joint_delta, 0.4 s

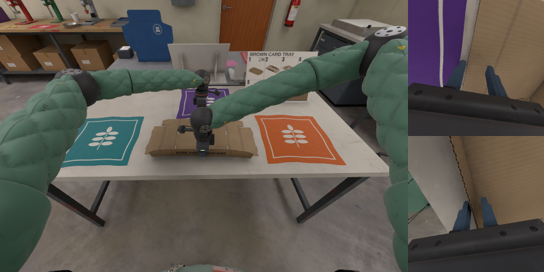R joints 101 27 -117 125 -104 68 12, 585 4 39, 14 0 -99, 99 -2 14, 21. L joints 87 21 -101 77 -78 86 -36, 845 10 24, -26 0 -97, -96 2 26, 40. Torso joints 644. Base. Head 0 45. Camera 147 0 585, 70 0 -71, 0 -100 0

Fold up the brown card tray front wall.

R489494485499460494520496 L485476510435557562462500 T505 B500500500 E500499
